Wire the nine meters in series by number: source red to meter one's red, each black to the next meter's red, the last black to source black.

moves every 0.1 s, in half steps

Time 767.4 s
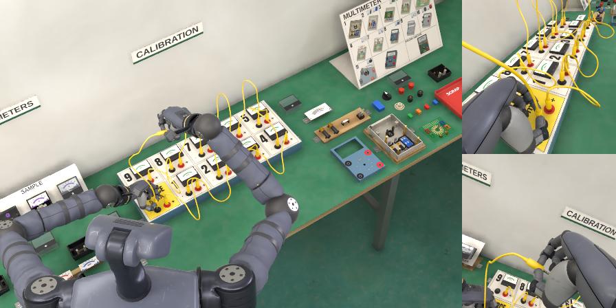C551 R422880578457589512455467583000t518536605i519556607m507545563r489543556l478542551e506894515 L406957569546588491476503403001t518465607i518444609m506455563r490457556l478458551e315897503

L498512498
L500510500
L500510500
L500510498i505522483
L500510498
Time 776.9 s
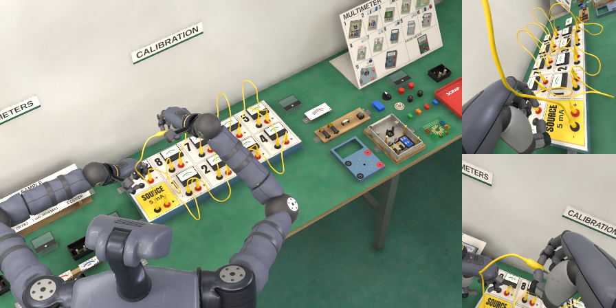C551 R422881578457590510454468583000t518536605i519556607m507545563r489543556l478542551e506894515 L396930571519598504452513413012t517472606i518434607m507456574r490460566l479461559e309879503

R481518487492494501500 L485436480520534505500
R480522485490492501500 L485446476519534507500
R478522485488490500500 L485452474517534506500
R478522485488490500500 L485454474518534504500
R478522485488490500500 L484454472520532505500
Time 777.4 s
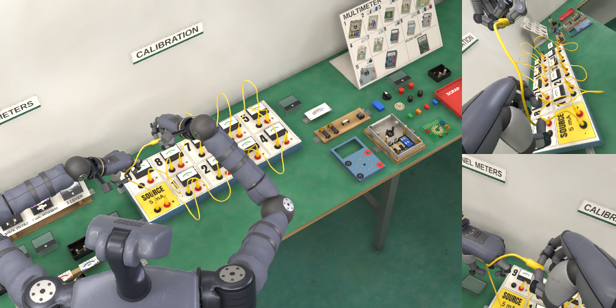C551 R417885574456590500448475582000t518536605i519556607m507545563r489543556l478542551e503896516 L392917566517597515430523433012t517472606i518434607m507456574r490460566l479461559e301874496

R478524485488490500500 L484452472520532505500
R478522485488490500500 L484452472520534505500e477486475
R478522485488490500500 L485454474520534505500e479488477
R478522485488490500500 L485454474519534507500
R480522485488492500500 L483454474517534506500
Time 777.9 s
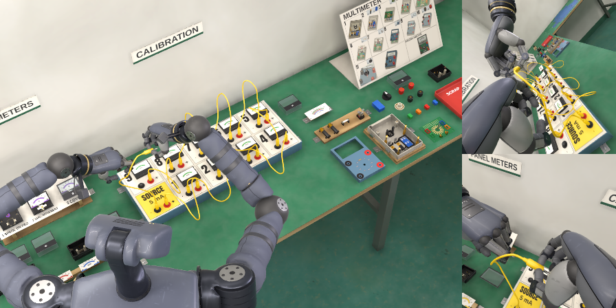C551 R411891570456589485441484579000t518536605i519556607m507545563r489543556l478542551e498898517 L388904559520594527412529462012t517472606i518434607m507456574r490460566l479461559e295871489

R478522485488492500500 L483454474518534504500
R478522485488490500500 L485456474520534505500
R478522485488490500500 L487458476519534507500
R478522485490490501500 L494468483519532507500
R478522485490490503500 L503480490520532505500
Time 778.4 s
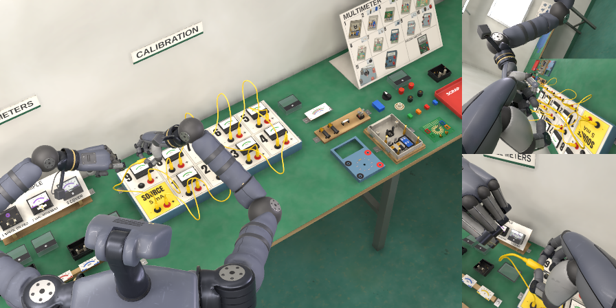C551 R405897565458586472434492575000t518536605i519556607m507545563r489543556l478542551e494900517 L385892553524590537404528496012t517472606i518434607m507456574r490460566l479461559e292871485

R480522485488490502500 L512494500518534504500
R480522485488490500500 L516502504520534505500
R481522487490492499500 L517506506520534505500
R483516490492494501500 L519506507519534507500e519508525
R489510492494496501500 L519504507519532507500e523504527
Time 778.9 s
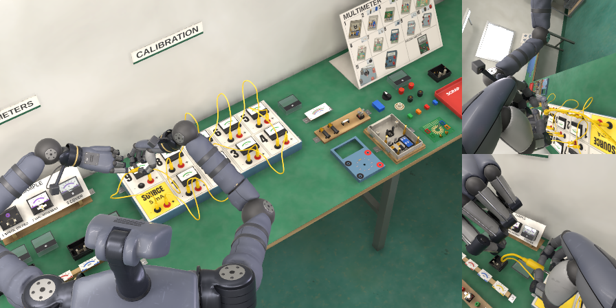C551 R399903561460582459428499569000t518536605i519556607m507545563r489543556l478542551e489903517 L389891554534583544408520533012t517472606i518434607m507456574r490460566l479461559e296874491

L519504507520532505500e521502525
R498500498 L520506505520534505500e525506527
L519506507519532507500
L517504506518530504500
L515504506518528504500
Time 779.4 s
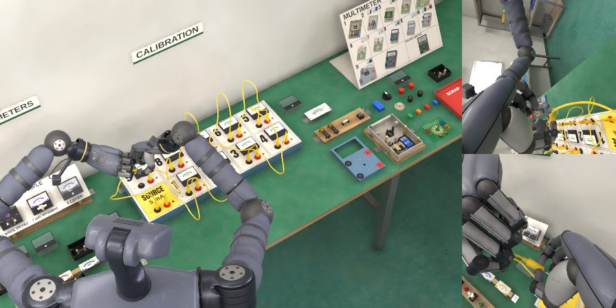C551 R399904560460582458427500569000t518536605i519556607m507545563r489543556l478542551e488903517 L394892555544577546421508561012t517472606i518434607m507456574r490460566l479461559e302876497

R500500500 L514502504514524504500
L508502503510516503500
L504502501
R500500500t503516493
hold
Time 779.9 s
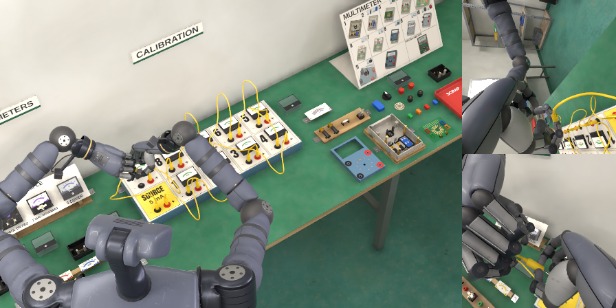C551 R399904560460582458427500569000t518536605i519556607m507545563r489543556l478542551e488903517 L396892556548575546429501571012t517472606i518434607m507456574r490460566l479461559e305877500

L500500500
hold
hold
L504506503
L505514507500502498500
L509524511503502496500
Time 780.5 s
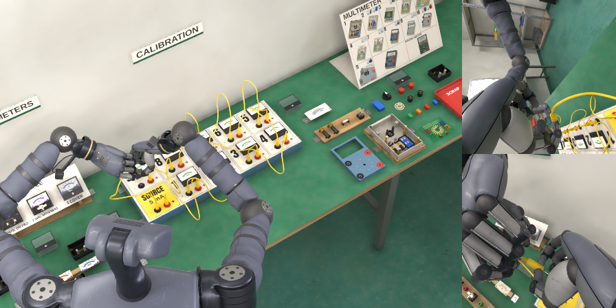C551 R399904560460582458427500569000t518536605i519556607m507545563r489543556l478542551e488903517 L397894557548574546430502571012t517472606i518434607m507456574r490460566l479461559e306878501

L512528516503502494500
L508528513
L505524507502500498500
L502516500502500498500
L500510498e495500495
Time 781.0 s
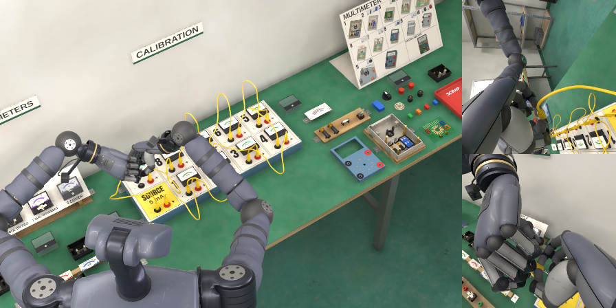C551 R399904560460582458427500569000t518536605i519556607m507545563r489543556l478542551e488903517 L399900559551572547430502572012t517472606i518434607m507456574r490460566l479461559e307882501

L498504498
hold
L500500500
hold
Lt500496500i500504500
Lt500495500
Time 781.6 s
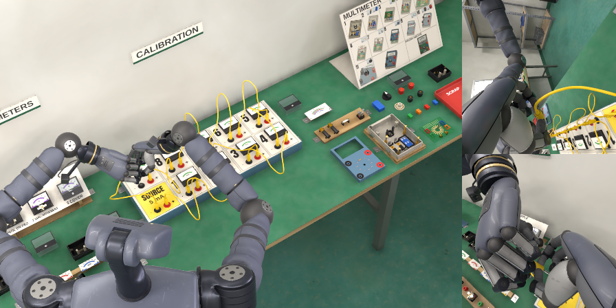C551 R399904560460582458427500569000t518536605i519556607m507545563r489543556l478542551e488903517 L399901559551572547430503572010t517471606i518436608m507456574r490460566l479461559e307881501

Li500505500
Li500505500
Li500505500
Lt500498500i501505500
Lt500503500i501505500
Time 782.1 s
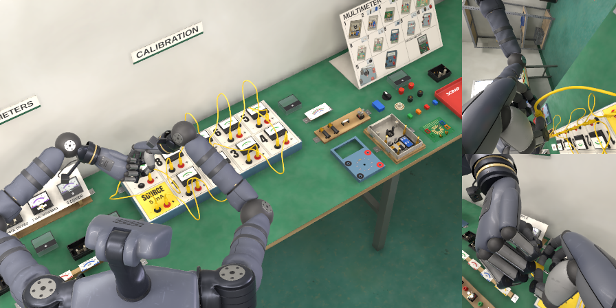C551 R399904560460582458427500569000t518536605i519556607m507545563r489543556l478542551e488903517 L399901559551572547430503572003t517467607i519443608m507456574r490460566l479461559e307881501

Lt500501500i500501500
Lt501492496i501507496m500500498r500500499l500500499
Lt502483491i503514490m500500497r500500497l500500497
Lt503478487i505519486m500500497
Lm500500497r500500497
Lt502482490i504518488m500500497r500500497l501499498
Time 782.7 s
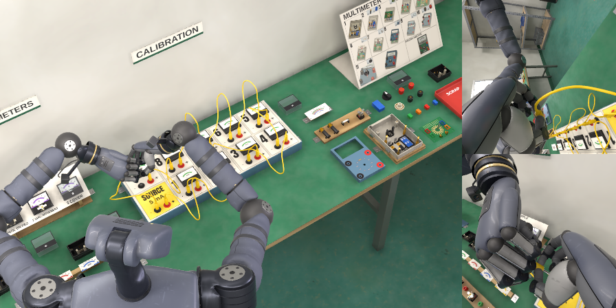C551 R399904560460582458427500569000t518536605i519556607m507545563r489543556l478542551e488903517 L399901559551572547430503572001t518466606i518443608m507456571r490460563l479461557e307881501

Lt501487493i503514491m500500497l501499498
Lt501491495i502511493m500500497r500500497l501499498
Rt501512496i504484487 Lm500500497l500500498
Rt500504499i501494496 Lm500500497r500499497l500500498
Rt500499500i500501500
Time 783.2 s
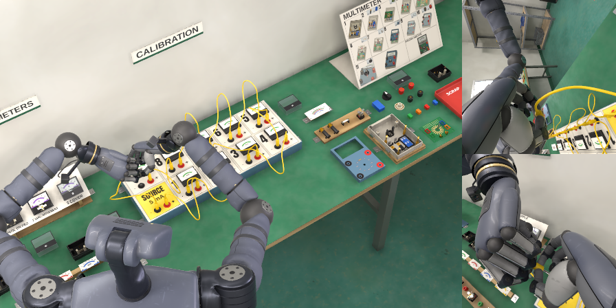C551 R399904560460582458427500569000t518536606i519556607m507545563r489543556l478542551e488903517 L399901559551572547430503572001t517466606i518443608m507456566r490460559l479460553e307881501

Rt500498500i500502500 Lm500500497r500499498l500499498
Rt501496501i500503500
Rt501495501i500504499
Rt500492500i499509500m500499505r500498504l501498503 Lm500499499r499499499l500499499
Rt499495500m500498507r500499504l500499503
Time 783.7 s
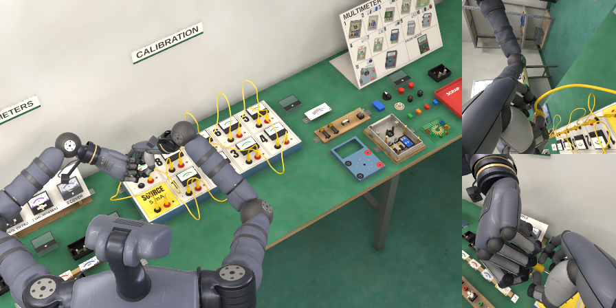C551 R399904560460582458427500569007t518531607i519560607m507545563r489543556l478542551e488903517 L399901559551572547430503572001t518466606i518443608m507456564r490459557l478459552e307881501

Rm500498508r500498507l501498505
Rm500500506l500499503
Rm500501504r500500504l500500502
R505496505m499501503r500500502l500500502
R513490512r500500502
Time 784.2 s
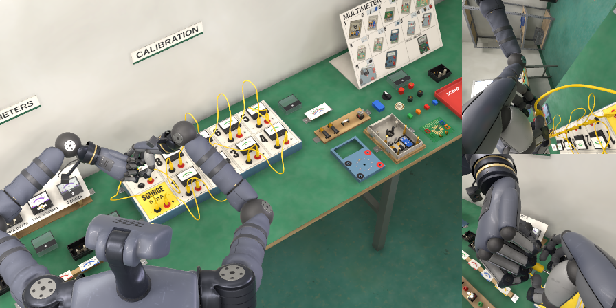C551 R399904561460582458427500569014t517527606i518567607m507543573r490541564l478540557e488903518 L399901559551572547430503572001t518466606i519443608m507455563r490458556l478458551e307881501

R527486528m500500501
R543488542r500500502l501500501 L500500500
R558490548500500498500l501500501 L497502504494494499500
R569490545503502496500 L495504507490486497500
R574486522505506495500l500500501 L490506513484478496500
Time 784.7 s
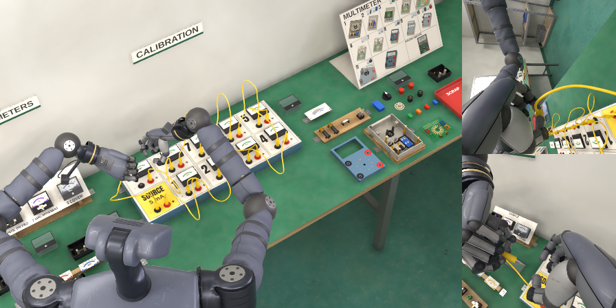C551 R411901571461582459428501569014t517527606i518567607m506543574r490541566l479540559e491898519 L398901560550573547427506568001t518466606i519443608m507455563r490458556l478458551e306882500

R575482494505510493500l500499501 L488506517482474496500
R578478472508514489500 L488504517481470493500
R578476462508514489500 L490506517479468493500
R578476456508514487500 L488506517479468493500
R576476458508512487500 L485508518479470493500
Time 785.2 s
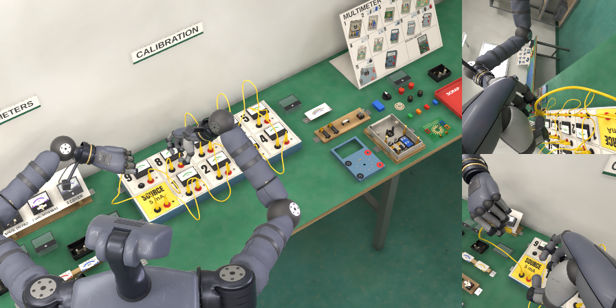C551 R432895565465588469437502577014t517527606i518567607m506543574r490541566l478539559e509897512 L395903565541579545412521544001t518466606i519443608m507455563r490458556l478458551e304882498

R576476460508512489500e571484463 L485508520479470493500e491490493
R576476460508514489500 L487508520478468495500
R578476458508514487500 L487506520478468495500
R576476458508512487500 L487506519479470493500
R576476458508512489500 L485506518479470493500
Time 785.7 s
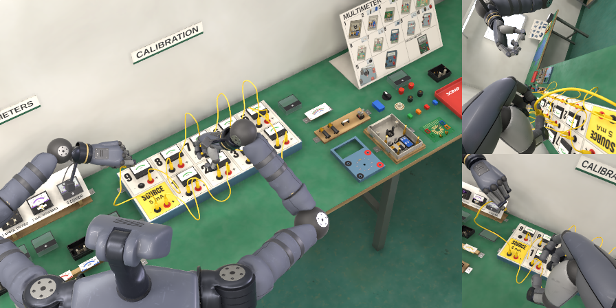C551 R451890555471593479446502584014t517527606i518567607m506543574r490541566l478539559e527893502 L391905569534585540406531515001t518466606i519443608m507455563r490458556l478458551e302880497

R576476460508514489500 L485506520479468493500
R574476459508514489500 L485508520478468495500
R572476459506512489500 L485506518478470495500
R561480466506510489500 L485506518479470493500
R546486476505508493500 L485508520481468493500
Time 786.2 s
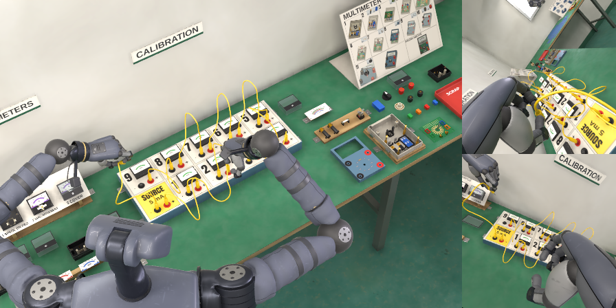C551 R472883544479597490458500591014t517527606i518567607m506543574r490541566l478539559e540888488 L387908575529591530409536479001t518466606i519443608m507455563r490458556l478458551e301878496

R526492487503504496500 L485508520479468493500e498480500
R511496495500502498500 L485506520479468493500e500478502
L485508522478468495500e501476504
L485510520478470495500
R500500500 L485506520479470493500
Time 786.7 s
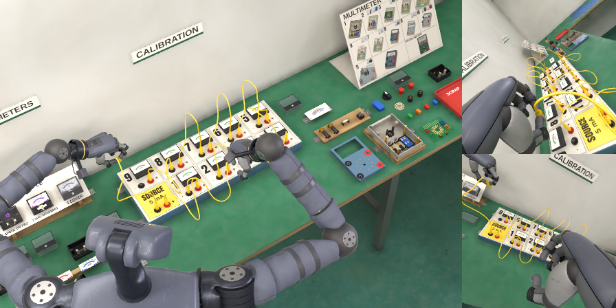C551 R476882543481598492460500592014t517527606i518567607m506543574r490541566l478539559e542887486 L383910580527594520422534447001t518466606i519443608m507455563r490458556l478458551e301873497

L485508520479468493500
L487516519478468495500
L490528517478470495500
L492548515479470493500
L494568513479468493500
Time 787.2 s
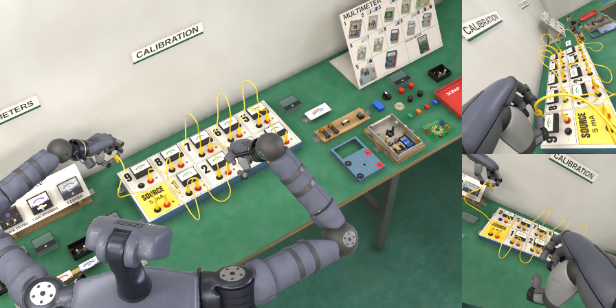C551 R476882543481598492460500592014t517527606i518567607m506543574r490541566l478539559e542887486 L380917584529595508443524422001t518466606i519443608m507455563r490458556l478458551e303871499

L494580513478468495500e516504514
L496584512478468495500
L499586510480470495500
L503584510480472495500
L514564518485478494500
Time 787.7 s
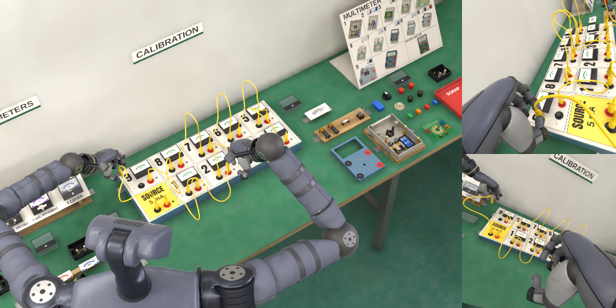C551 R476882543481598492460500592014t517527606i518567607m506543574r490541566l478539559e542887485 L379937587532595499466511407001t518466606i519443608m507455563r490458556l478458551e309875503

L527548524490484497500
L541530528496490499500e548508533
L547516528e548506531
L539506523500500500500t500491496r500499499e539506523
L524504515
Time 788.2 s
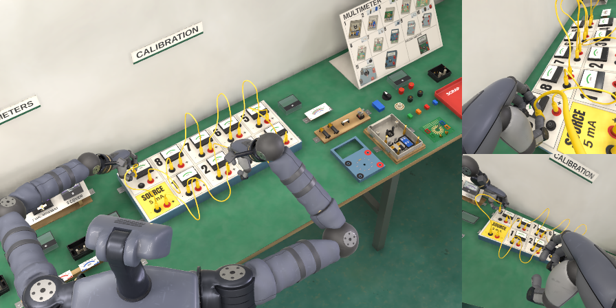C551 R476882543481598492460500592014t517527606i518567607m506543574r490541566l478539559e542887485 L389947594535594496476505403001t518466606i519443608m507455563r490458556l478458551e320879511

L511500508
hold
hold
hold
hold
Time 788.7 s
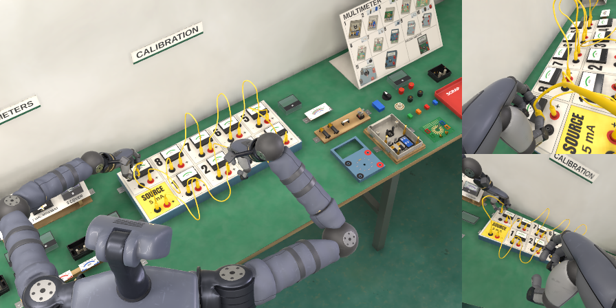C551 R476882543481598492460500592014t517527606i518567607m506543574r490541566l478539559e542887485 L390947595535594496476505403001t517466606i519443608m507455563r490457556l478458551e322879512

hold
hold
hold
L500510500
L500522502
L500532502
